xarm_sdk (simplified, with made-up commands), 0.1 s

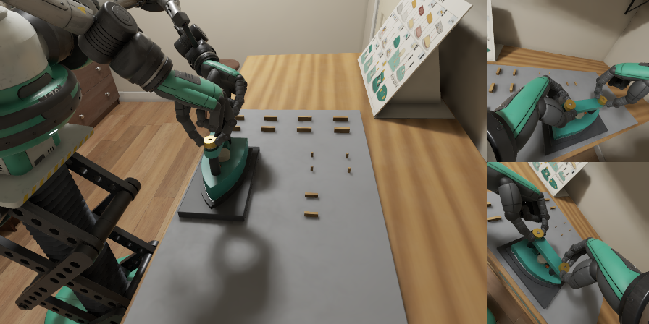R 445 -40 144, 2 -1 -100, 93 38 1, 16, tips 16 32 124, 24 63 125, 6 62 125, -10 43 56, -22 42 51. L 446 64 130, 0 -82 -57, -100 1 -1, 9, tips 17 -30 124, 16 -62 124, 7 -45 63, -10 -43 56, -22 -42 51. Base. Camera 615 -492 442, -19 78 -60, 98 18 -9
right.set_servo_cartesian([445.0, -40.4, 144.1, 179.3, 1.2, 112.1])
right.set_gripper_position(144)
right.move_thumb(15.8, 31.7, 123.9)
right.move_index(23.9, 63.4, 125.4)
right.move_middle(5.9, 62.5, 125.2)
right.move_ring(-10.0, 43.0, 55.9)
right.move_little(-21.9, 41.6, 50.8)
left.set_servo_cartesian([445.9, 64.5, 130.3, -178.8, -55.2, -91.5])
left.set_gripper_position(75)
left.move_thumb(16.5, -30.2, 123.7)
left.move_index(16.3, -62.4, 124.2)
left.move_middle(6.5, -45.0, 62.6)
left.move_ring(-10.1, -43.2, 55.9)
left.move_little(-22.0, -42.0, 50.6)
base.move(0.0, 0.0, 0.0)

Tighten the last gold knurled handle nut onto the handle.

right.set_servo_cartesian([446.0, -40.3, 142.8, 179.2, 0.7, 88.6])
right.set_gripper_position(11)
right.move_thumb(16.7, 43.1, 120.7)
right.move_index(23.1, 56.0, 123.3)
right.move_middle(5.6, 57.3, 122.8)
right.move_ring(-10.1, 43.3, 55.8)
right.move_little(-21.2, 40.8, 51.5)
left.set_servo_cartesian([446.2, 65.0, 122.8, -180.3, -54.8, -90.0])
left.set_gripper_position(0)
left.move_thumb(17.5, -47.2, 117.7)
left.move_index(18.3, -46.5, 118.4)
left.move_middle(6.5, -44.8, 63.3)
left.move_ring(-10.3, -42.7, 55.6)
left.move_little(-21.4, -41.7, 51.1)
base.move(0.1, -0.1, 0.0)
